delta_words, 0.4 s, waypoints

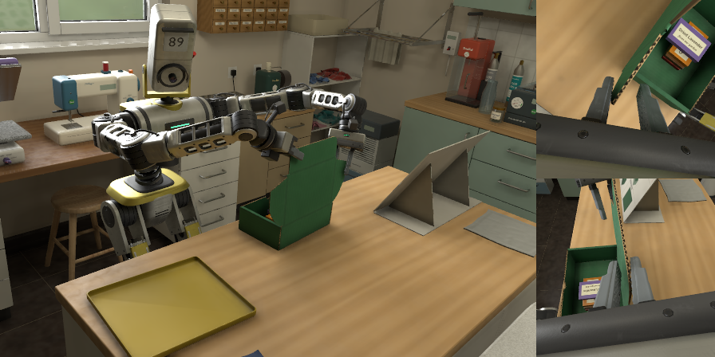R 115 476 1257, 67 51 53, 71 -23 -67, 14. L 273 583 1441, -15 88 -44, -95 0 32, 30. Base. Camera 756, 3 40 92, 100 -8 0

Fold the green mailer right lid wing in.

R left 11 down 7 away 10 tipnear 12 tipright 13 close 14 L right 0 tipaway 0 close 30 B500500500
